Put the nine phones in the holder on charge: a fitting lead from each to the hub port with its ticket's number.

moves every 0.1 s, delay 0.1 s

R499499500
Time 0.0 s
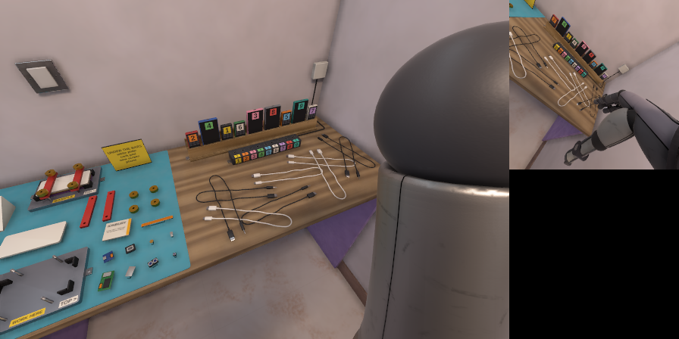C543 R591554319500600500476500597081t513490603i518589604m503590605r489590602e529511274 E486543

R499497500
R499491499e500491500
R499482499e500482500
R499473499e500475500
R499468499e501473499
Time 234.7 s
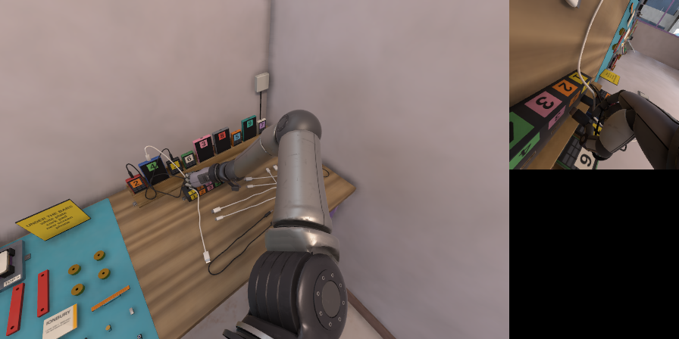C546 R442639375444545569423500437008t514524591i515553591m505536562r492534556e521559333 E437546

Rt503502500
hold
hold
Rt503502500
hold
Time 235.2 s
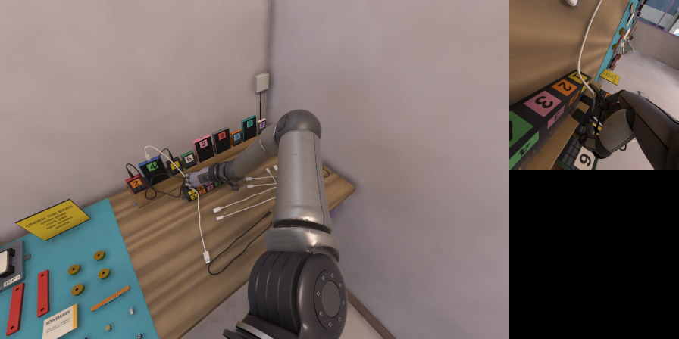C546 R442639375444545569423500437007t514525590i515553591m505536562r492534556e521559333 E437546

Ri499500501
hold
hold
hold
hold
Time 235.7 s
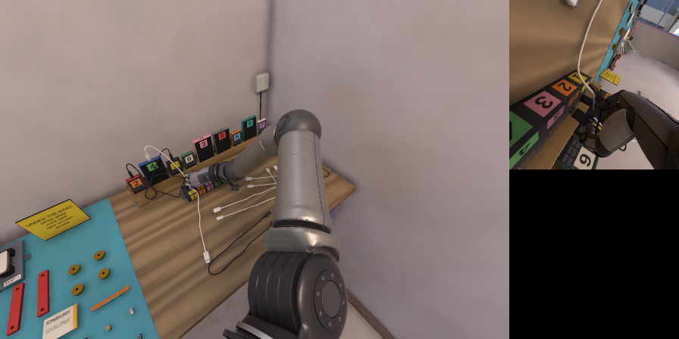C546 R442639375444545569423500437006t515526590i515553592m505536562r492534556e521559333 E437546

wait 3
R499500500499505501500i500500499
R499500500498510503500
R499500500498513504500t503501501
R499500501498514504500
R498500501498512503500i499501500
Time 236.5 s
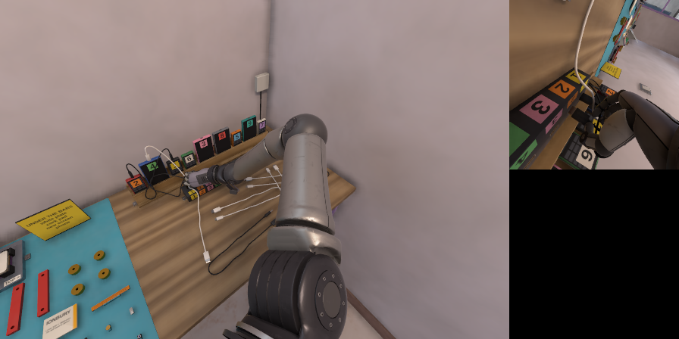C546 R442638375451545575415496447005t515527591i515553591m505536562r492534556e526562333 E437546

R498500500498510502500
R499500500499507501500t502500500
Ri499501501
Re502504500
Rt502499500
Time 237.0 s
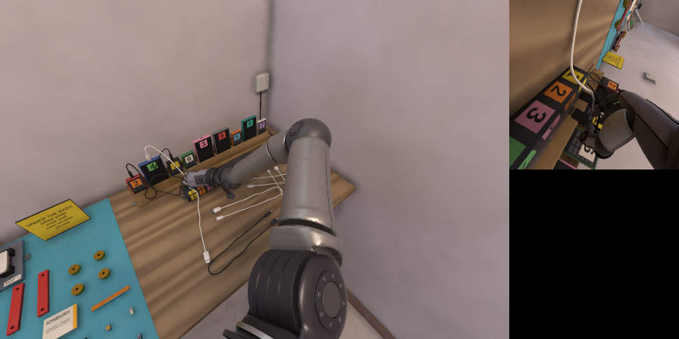C546 R442638376458545578411493456005t515527591i515553591m505536562r492534556e527563333 E437546

hold
hold
hold
R499501500
R499502500
hold
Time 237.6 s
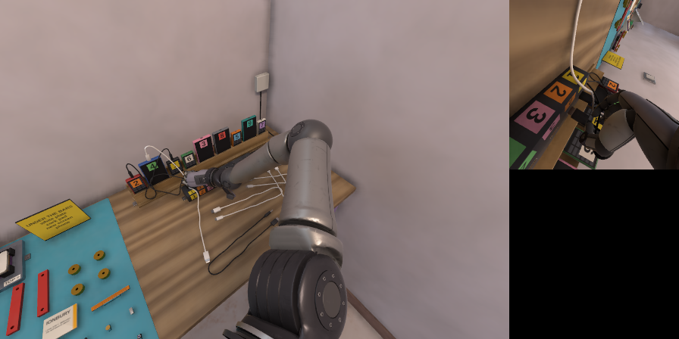C546 R442638376458545579411493456006t515526590i515553592m505536562r492534556e527564333 E437546

R499503500t502500500
hold
hold
hold
R499502499
R499502498
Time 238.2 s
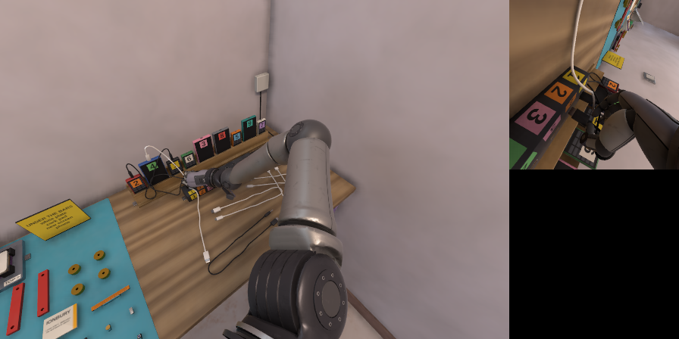C546 R441639376458545579411493456006t514526590i515553592m505536562r492534556e527564333 E437546

R500502498
R500503498
R500503497t503500501
R500503497
hold
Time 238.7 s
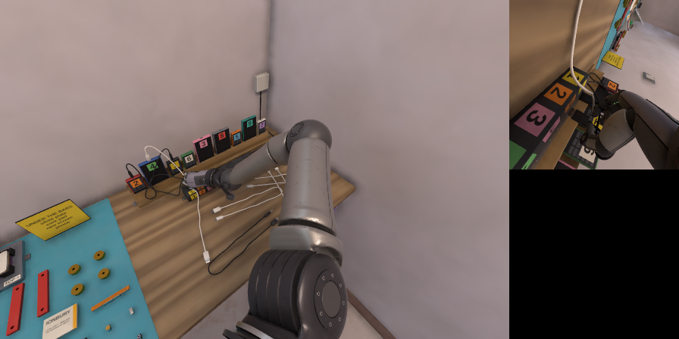C546 R441639375458545579410493456007t514525591i515553592m505536562r492534556e527564333 E437546

Rt504500500
Rt504501500
hold
Rt505501500
hold
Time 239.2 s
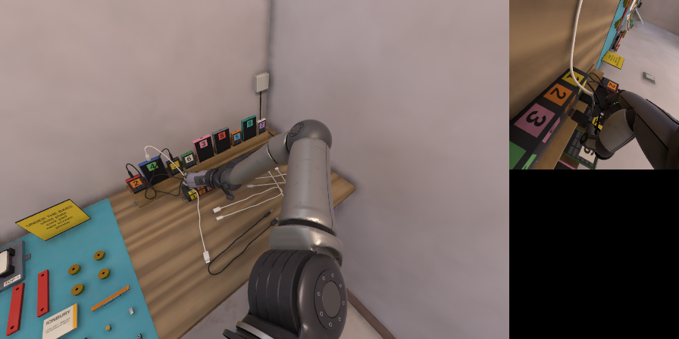C546 R441639375458545579410493456006t514526590i515553592m505536562r492534556e527564333 E437546

R500502499
R500501499
R500500499t505501500
R500498500
R500497500
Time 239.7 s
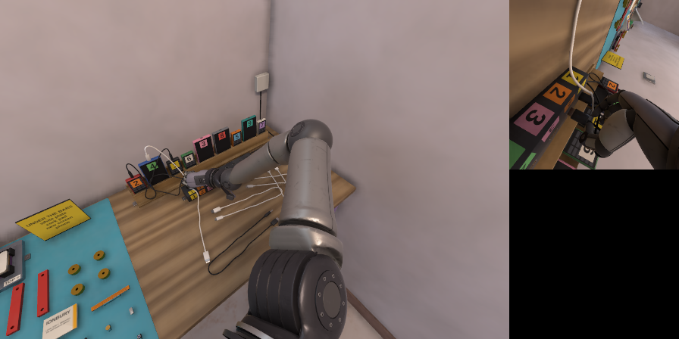C546 R442638375458545579410493456006t515526590i515553592m505536562r492534556e528564333 E437546

R500495499
Rt502501500
R499497499
Rt499500500i500499500
hold
